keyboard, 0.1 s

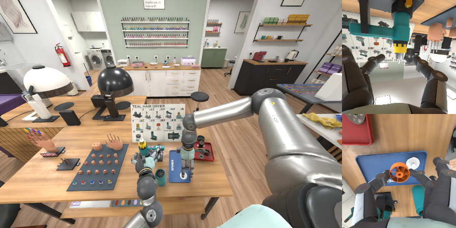R 89 644 382, 1 100 0, 0 0 -100, 34, tips 0 -26 144, 23 78 145, 0 26 146, -23 78 145. L -155 570 393, -27 34 90, -96 -1 -28, 61, tips 0 40 145, 23 -101 131, 0 -39 147, -23 -101 131. Base. Head -24 36. Camera 727, 0 59 80, 100 0 0

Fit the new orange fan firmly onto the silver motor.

R> a2 r18 w2 x15
